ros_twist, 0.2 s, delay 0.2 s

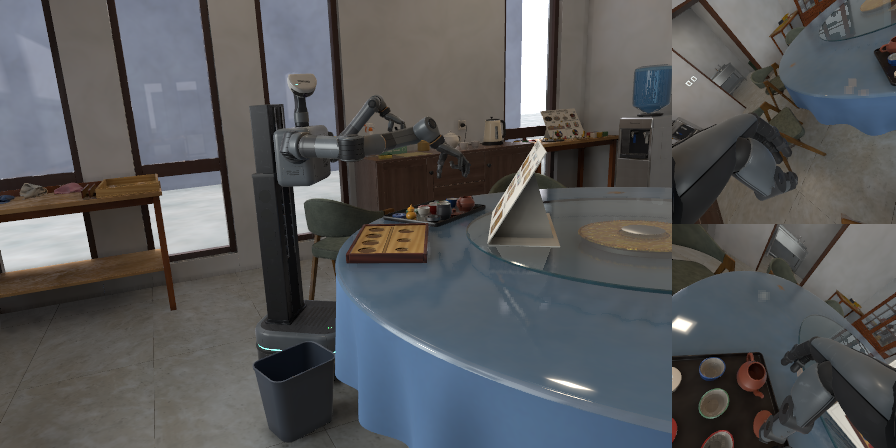R 693 -30 925, -1 0 -100, 96 27 -1, 86, tips 17 -4 123, 28 97 125, 6 98 125, -13 40 66. L 375 554 1046, -1 0 -100, -99 -11 1, 22, tips 17 -28 123, 25 -66 125, 6 -66 124, -13 -40 67. Base. Camera 820 -2041 1212, -29 93 -23, 96 29 -7

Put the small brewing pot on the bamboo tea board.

right_twist: {linear: {x: 0.073, y: 0.088, z: -0.139}, angular: {x: 0.03, y: 0.01, z: -0.86}}
right_gripper: {position: 0.085}
right_thumb: {thumb_x: 0.000, thumb_y: 0.000, thumb_z: 0.000}
right_index: {index_x: 0.000, index_y: 0.000, index_z: 0.000}
right_middle: {middle_x: 0.000, middle_y: 0.000, middle_z: 0.000}
right_ring: {ring_x: 0.000, ring_y: 0.000, ring_z: 0.000}
left_twist: {linear: {x: 0.000, y: 0.000, z: 0.000}, angular: {x: 0.00, y: 0.00, z: 0.00}}
left_gripper: {position: 0.022}
left_thumb: {thumb_x: 0.000, thumb_y: 0.000, thumb_z: 0.000}
left_index: {index_x: 0.000, index_y: 0.000, index_z: 0.000}
left_middle: {middle_x: 0.000, middle_y: 0.000, middle_z: 0.000}
left_ring: {ring_x: 0.000, ring_y: 0.000, ring_z: 0.000}
cmd_vel: {linear: {x: 0.000, y: 0.000}, angular: {z: 0.00}}
